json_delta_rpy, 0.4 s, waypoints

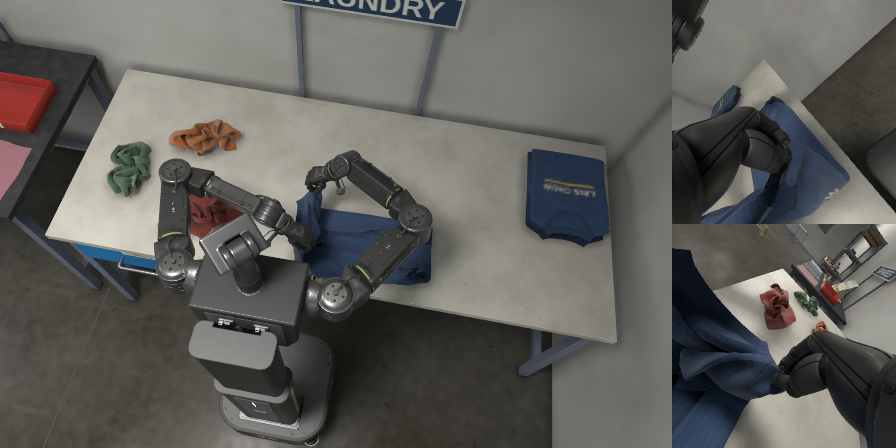R 506 -71 988, 0 0 -100, 1 100 0, 1, tips 14 36 103, 16 50 106, 3 49 106, -10 41 103, -23 43 92. L 292 -69 987, 0 0 -100, 0 100 0, 0, tips 15 -38 102, 18 -49 106, 4 -48 105, -10 -43 102, -24 -45 92. Base. Camera -348 -261 2467, 45 6 -89, 18 -98 2

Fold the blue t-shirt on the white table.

{"right": {"position": {"x": 2.1, "y": -53.5, "z": 40.1}, "rotation": {"roll": -0.2, "pitch": 0.2, "yaw": 0.1}, "grip": 0.00, "thumb": {"thumb_x": 1.3, "thumb_y": 16.6, "thumb_z": -7.4}, "index": {"index_x": 0.4, "index_y": -15.3, "index_z": -6.0}, "middle": {"middle_x": 0.4, "middle_y": -7.0, "middle_z": -3.3}, "ring": {"ring_x": 0.0, "ring_y": 0.1, "ring_z": -0.1}}, "left": {"position": {"x": 1.7, "y": -53.6, "z": 40.2}, "rotation": {"roll": -0.3, "pitch": 0.0, "yaw": 0.0}, "thumb": {"thumb_x": 0.6, "thumb_y": -13.7, "thumb_z": -6.4}, "index": {"index_x": -0.9, "index_y": 12.3, "index_z": -4.7}, "middle": {"middle_x": 0.3, "middle_y": 5.3, "middle_z": -2.4}, "ring": {"ring_x": 0.0, "ring_y": -0.4, "ring_z": 0.0}, "little": {"little_x": 0.1, "little_y": -0.4, "little_z": 0.0}}}
